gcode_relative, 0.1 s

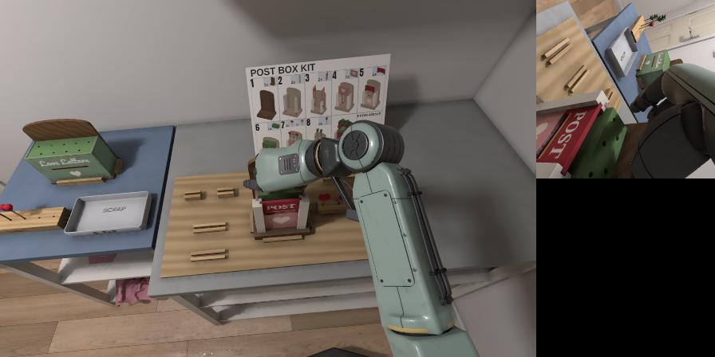R 614 50 1008, 49 -9 -87, 21 98 2, 82, tips 20 -13 148, 20 125 148, 8 53 89, -13 49 79. Base. Camera 283 143 1506, 56 -12 -82, -28 -96 -5

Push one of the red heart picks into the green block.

G91 G1 X0.3 Y-2.2 Z16.7 A0.7 B0.5 C-3.3 S68.5
M100 (thumb) 0.1 3.6 0.2
M100 (index) 0.0 -3.2 0.6
